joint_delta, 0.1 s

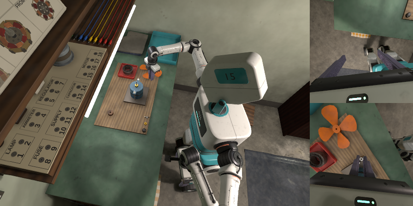R joints 112 92 -110 108 -90 93 -15, 354 -487 965, 0 0 -100, -52 85 0, 15. L joints 114 67 -83 138 118 -101 75, 272 240 1080, 0 0 -100, 0 -100 0, 128. Torso joints 387. Base. Camera 484 462 2103, -10 -53 -84, -99 9 6

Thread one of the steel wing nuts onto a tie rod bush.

R507423527435533528509485 B500500500
